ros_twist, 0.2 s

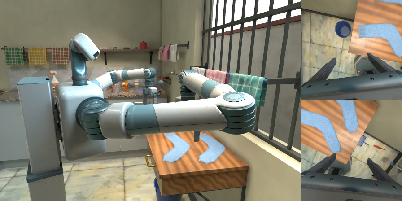R 475 -217 1013, 0 0 -100, 0 -100 0, 128. L 537 259 998, 0 0 -100, 0 -100 0, 128. Base. Camera -77 -882 1372, 47 86 -23, 88 -48 -1

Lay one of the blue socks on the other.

right_twist: {linear: {x: 0.002, y: 0.001, z: -0.001}, angular: {x: 0.01, y: 0.00, z: 0.00}}
right_gripper: {position: 0.128}
left_twist: {linear: {x: 0.002, y: 0.001, z: -0.001}, angular: {x: 0.01, y: 0.00, z: 0.00}}
left_gripper: {position: 0.128}
cmd_vel: {linear: {x: 0.055, y: 0.156}, angular: {z: -0.30}}
